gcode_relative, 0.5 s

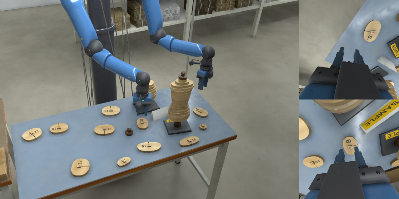R 467 38 79, -1 0 -100, 40 91 -1, 34. L 423 444 122, 0 0 -100, 44 -90 0, 34. Base. Camera 1633 -470 1166, -71 34 -62, 41 91 3

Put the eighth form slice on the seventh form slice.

T1 G91 G1 X10.2 Y-2.3 Z-25.4 A0.2 B0.0 C6.1 S33.8
